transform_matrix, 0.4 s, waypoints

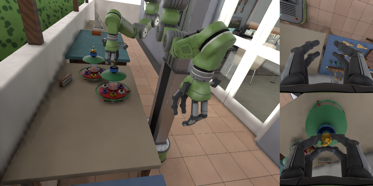R 360 125 229, 1 0 -100, 37 93 0, 19, tips 18 -17 145, 18 18 145, -18 4 141, -18 -4 141. L 135 655 283, 0 0 -100, -21 98 0, 36, tips 18 26 147, 18 -26 147, -18 -26 147, -18 26 147. Base. Camera 404 1004 611, -23 -81 -54, -97 19 13
right matrix: -0.930 0.369 0.006 0.360 0.369 0.930 -0.004 0.125 -0.007 -0.002 -1.000 0.229; gripper: 0.019; thumb: 0.018 -0.017 0.145; index: 0.018 0.018 0.145; middle: -0.018 0.004 0.141; ring: -0.018 -0.004 0.141
left matrix: -0.978 -0.207 0.004 0.135 -0.207 0.978 0.001 0.655 -0.004 0.000 -1.000 0.283; gripper: 0.036; thumb: 0.018 0.026 0.147; index: 0.018 -0.026 0.147; middle: -0.018 -0.026 0.147; ring: -0.018 0.026 0.147
base: 0.000 0.000 0.000

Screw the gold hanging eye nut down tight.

right matrix: -0.863 0.506 0.002 0.358 0.506 0.863 -0.006 0.123 -0.005 -0.004 -1.000 0.231; gripper: 0.004; thumb: 0.019 0.021 0.121; index: 0.016 -0.034 0.104; middle: -0.018 -0.033 0.110; ring: -0.018 0.033 0.110
